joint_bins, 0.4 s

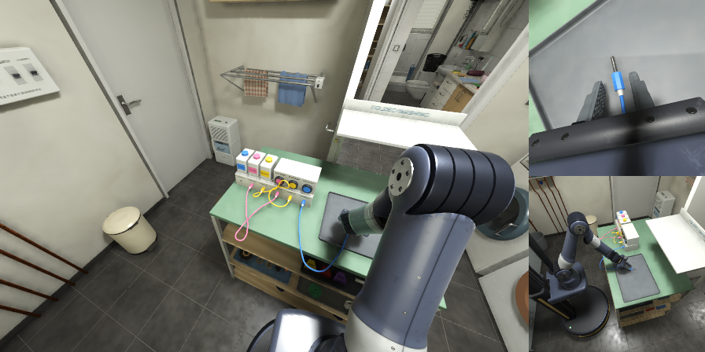R joints -1 37 113 65 -20 137, 533 -61 33, 60 -30 -74, -44 -90 0, 37. Torso joints 498. Base. Camera 21 179 671, 71 22 -67, 30 -95 0

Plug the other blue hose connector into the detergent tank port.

130 135 124 116 127 139 85 128 128 128 128
